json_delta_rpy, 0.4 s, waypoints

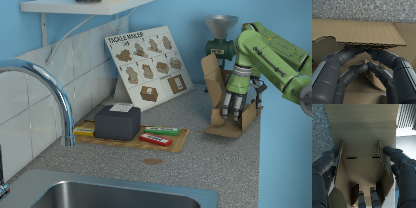R 447 -158 45, 2 29 -96, -100 7 0, 74, tips 19 -50 151, 18 41 153, -18 59 151, -18 -59 150. L 451 -7 39, 15 -3 -99, 4 100 -3, 0, tips 19 8 147, 18 -4 146, -18 1 144, -18 12 148. Base. Camera 120 1424 532, 37 -88 -30, -92 -40 1

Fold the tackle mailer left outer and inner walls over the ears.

{"right": {"position": {"x": -0.9, "y": 1.1, "z": -2.1}, "rotation": {"roll": 0.0, "pitch": 0.0, "yaw": 0.7}, "grip": 0.56, "thumb": {"thumb_x": -0.5, "thumb_y": 0.4, "thumb_z": 0.1}, "index": {"index_x": 0.0, "index_y": -2.5, "index_z": -0.4}, "middle": {"middle_x": 0.0, "middle_y": -20.2, "middle_z": 2.0}, "ring": {"ring_x": 0.0, "ring_y": 22.6, "ring_z": 2.0}}, "left": {"position": {"x": -1.3, "y": -42.9, "z": -8.9}, "rotation": {"roll": 1.7, "pitch": 3.3, "yaw": 0.0}, "thumb": {"thumb_x": 0.0, "thumb_y": -11.0, "thumb_z": -5.5}, "index": {"index_x": 0.0, "index_y": 13.0, "index_z": -6.5}, "middle": {"middle_x": 0.0, "middle_y": 7.4, "middle_z": -4.7}, "ring": {"ring_x": 0.0, "ring_y": -16.7, "ring_z": -8.0}}, "base": {"forward": -0.1, "left": 0.1, "turn_left": 0.0}}
